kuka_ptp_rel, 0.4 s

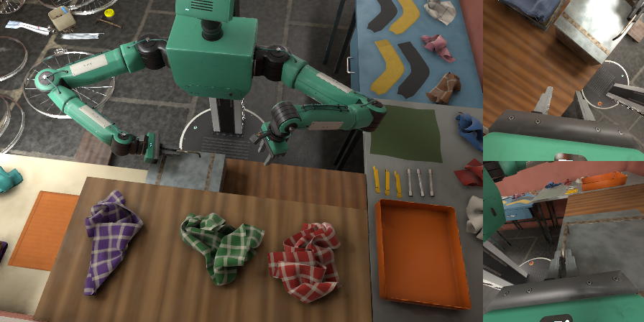R joints 86 63 -99 124 -36 41 -74, 425 -101 122, -18 89 -42, 98 19 -1, 8. L joints 91 60 -61 121 106 -99 2, 477 244 264, 12 -24 -96, -88 -47 0, 44. Torso joints 492. Base. Camera 1037 246 1277, -46 -7 -88, -13 99 -1

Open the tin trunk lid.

R: PTP_REL {A1 2.69, A2 -0.50, A3 -1.46, A4 -0.66, A5 2.93, A6 1.25, A7 1.19}
R: GRIP(0.1)
L: PTP_REL {A1 0.37, A2 0.00, A3 -0.21, A4 -0.09, A5 0.20, A6 -0.01, A7 0.00}
SET_torso({t1 -1.5})
